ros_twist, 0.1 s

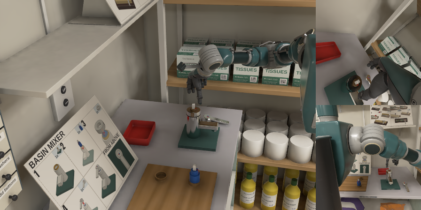R 468 -299 1070, 1 1 -100, 53 -85 0, 82, tips 15 -2 125, 24 96 126, 6 95 126, -10 40 66, -21 39 60. Base. Camera 209 979 1753, 27 -83 -48, -96 -28 -5

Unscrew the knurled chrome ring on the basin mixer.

twist: {linear: {x: 0.010, y: 0.036, z: -0.002}, angular: {x: -0.02, y: -0.01, z: -0.64}}
gripper: {position: 0.083}
thumb: {thumb_x: 0.000, thumb_y: 0.000, thumb_z: 0.000}
index: {index_x: 0.000, index_y: 0.000, index_z: 0.000}
middle: {middle_x: 0.000, middle_y: 0.000, middle_z: 0.000}
ring: {ring_x: 0.000, ring_y: 0.000, ring_z: 0.000}
little: {little_x: 0.000, little_y: 0.000, little_z: 0.000}
cmd_vel: {linear: {x: 0.000, y: 0.000}, angular: {z: 0.00}}
